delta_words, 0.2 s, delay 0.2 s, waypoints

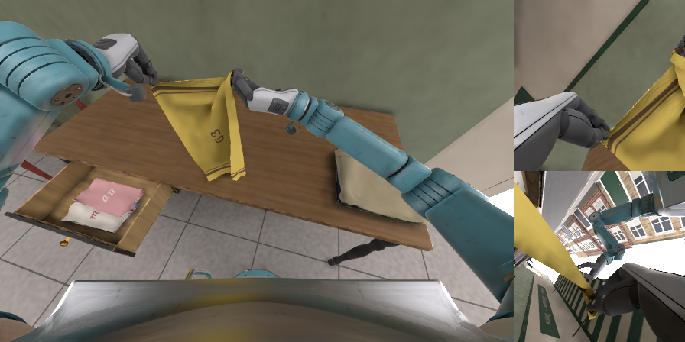R -43 201 407, -64 -24 73, -68 -28 -68, 0, tips 18 42 125, 22 53 127, 3 44 122. L -246 205 406, 0 84 54, 0 54 -84, 0, tips 15 -44 124, 22 -50 126, 4 -46 125. Base. Head 0 55. Camera 1397, 0 82 57, 100 0 0

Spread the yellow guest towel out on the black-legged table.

R right 2 up 2 tipaway 7 ccw 1 tipright 4t503540477i495469483m502494496 L right 1 up 1 tipaway 0t506465480i496527485m501512493 B501500500 E500499
